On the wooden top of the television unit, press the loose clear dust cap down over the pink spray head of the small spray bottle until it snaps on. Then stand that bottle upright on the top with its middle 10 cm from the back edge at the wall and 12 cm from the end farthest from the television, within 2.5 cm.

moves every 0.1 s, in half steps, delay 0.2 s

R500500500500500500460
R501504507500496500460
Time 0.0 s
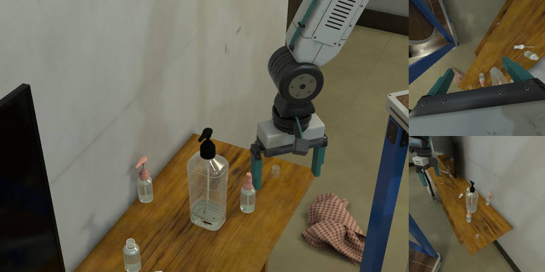C537 R540714493500600500405500469110

R501510521500490500460
R504518537500480500500
R504526551500472500466
R505530560500468500500
R506532563500466500500
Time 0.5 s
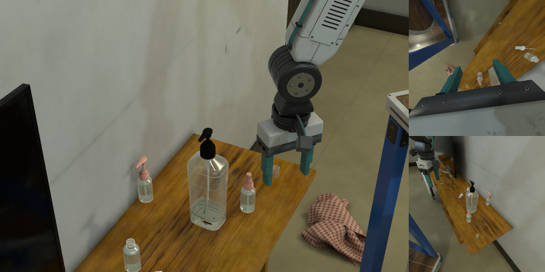C537 R541717499500600500409500459070

R506532563500466500500
R506534563502466501500
R506532563502466501500
R506532563500466500500
R504532562500468500500
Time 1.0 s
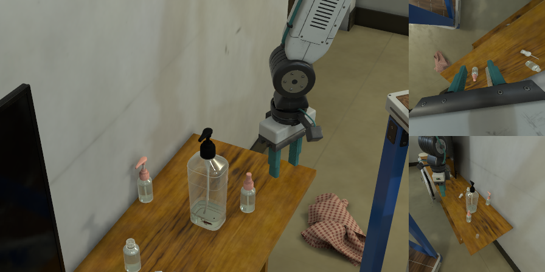C537 R542726516500600500427500431046

R506532563500466500500
R506532563502466501500
R506534563502466501500
R506534561500466500500
R506536563500466500500
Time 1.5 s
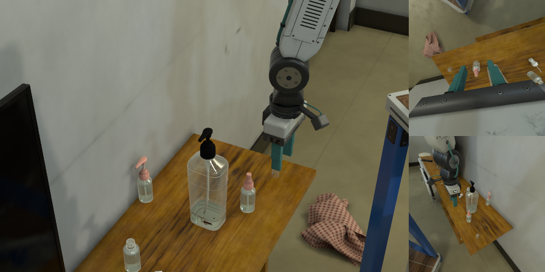C537 R543735534500600500453500412046

R504536562502466501500
R505536560502466501500
R505536560500466500500
R505538560500468500500
R506538558500466500500
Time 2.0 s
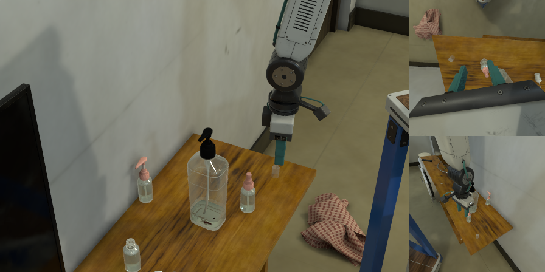C537 R545745551500600500485500401046

R504540557502466501500
R504542557502466501500
R505544554500466500500
R504548551500472500500
R504552546502480501500
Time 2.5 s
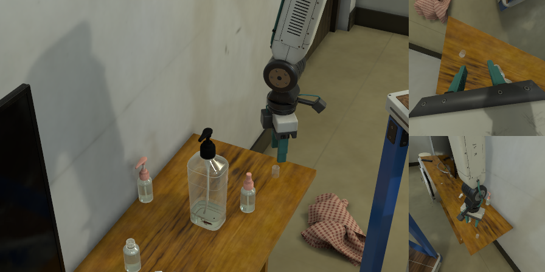C537 R546757567500600500518500402046

R504548533502490501500
R502538519500496500500
R499522506
R499508502
R500500500
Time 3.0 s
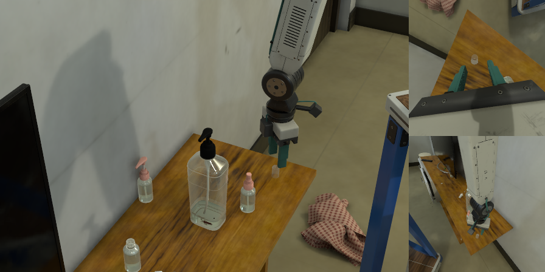C537 R546769576500600499531499405046

hold
hold
R502506501
R501516503
R502530505
R502542505
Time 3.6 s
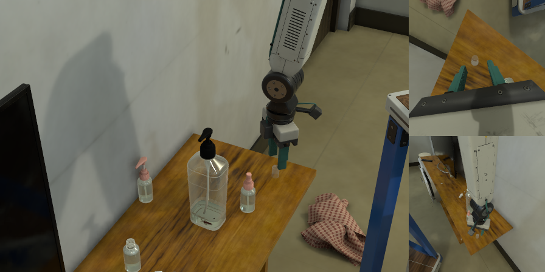C537 R547771577500600500531500405046

R502542505
R501534503
R499520502
hold
hold
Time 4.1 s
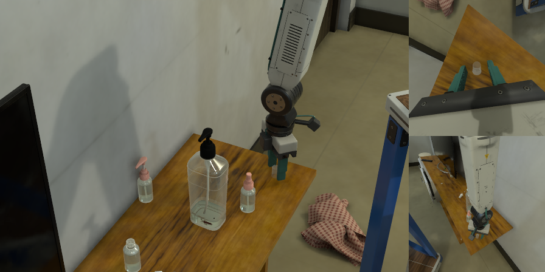C537 R547781578500600500531500405046

R500498500500500500460
R501500498500500500460
R501500498500500500460
R500500500
R500500500500500500477
R500500500
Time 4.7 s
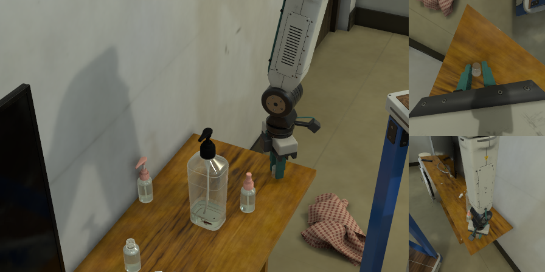C537 R547781577500600500531500405017

hold
R500490500
R500478500
R498458499
R497438496
R493422488
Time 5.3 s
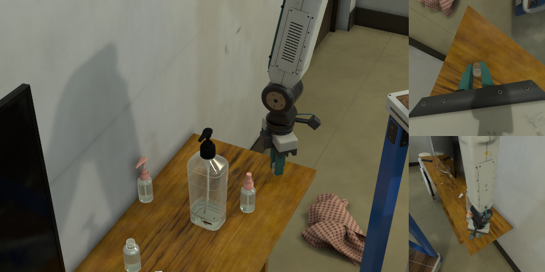C537 R547777577500600500531500405018

R485416475
R475420459
R464432445
R457450433
R452466424
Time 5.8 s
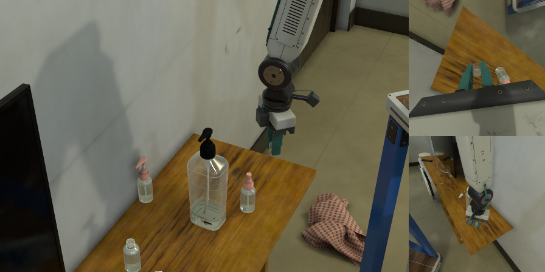C537 R542756570500600500531500405018

R452478424
R457488433
R466496446
R476500462
R488500479
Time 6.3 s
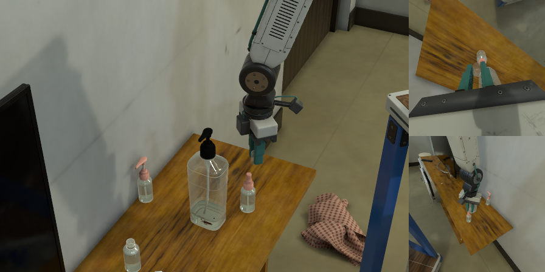C537 R530749551500600500531500405018

R495500493
hold
hold
R502502501
R502514505
R500526509
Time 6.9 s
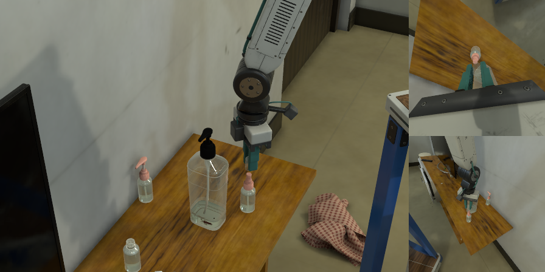C537 R528749547500600500531500405018

R499532506
R502534501
R502530501
R500524500
R500518500
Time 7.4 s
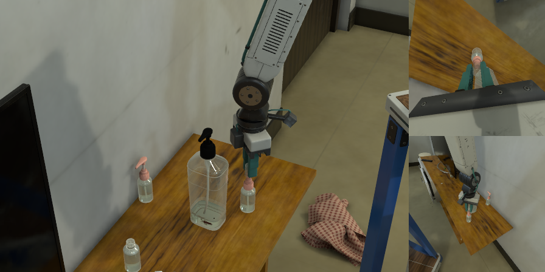C537 R528756548500600500531500405018

R501516498
R500514500
R503516499
R504516500
hold
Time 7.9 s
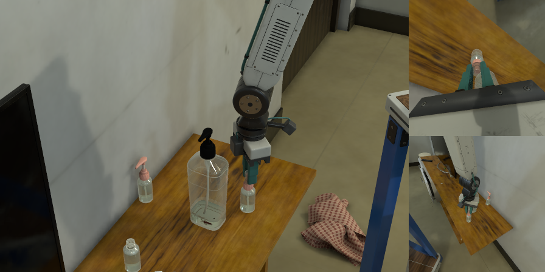C537 R528760548500600500531500405018

hold
R502504501
R502494501
R500486500
R500478500
